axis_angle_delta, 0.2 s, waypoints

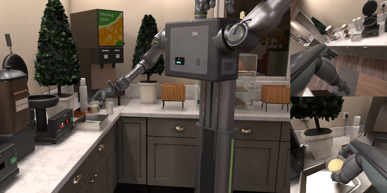R 299 -697 138, 56 -10 -82, 2 -99 14, 55, tips 18 16 148, 25 91 149, 5 87 150, -14 82 145, -32 106 130. L 442 405 662, 0 0 -100, -100 0 0, 114, tips 18 13 147, 25 -124 148, 5 -124 149, -15 -125 145, -33 -123 122. Camera 1162 956 547, -61 -77 -19, -79 62 0

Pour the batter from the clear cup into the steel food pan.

right position: -0.4 -0.5 0.0; rotation: -0.50 0.86 0.00 9.7; gripper: 4.0; thumb: 0.1 1.5 -0.2; index: 0.0 -0.8 0.0; middle: 0.0 -0.5 -0.1; ring: 0.0 0.0 0.0; little: 0.0 0.2 0.0
left position: -0.1 0.1 0.0
